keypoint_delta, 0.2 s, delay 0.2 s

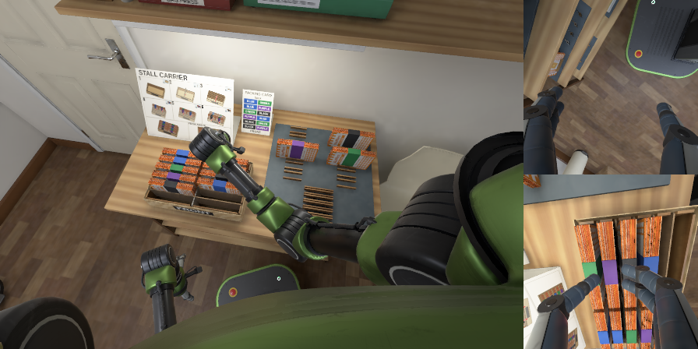R -136 742 442, 0 100 3, -18 3 -98, 30, tips 0 -24 146, 12 23 147, -12 23 147. L -277 918 59, -6 98 16, 35 17 -92, 126, tips 0 75 145, 12 -74 147, -12 -74 147. Base. Head -15 62. Camera 904, 0 88 47, 100 0 0

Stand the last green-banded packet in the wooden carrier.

R613500541504501503502500494t500500500i500500500m500500500 L500500500500500500500500500 B500500500
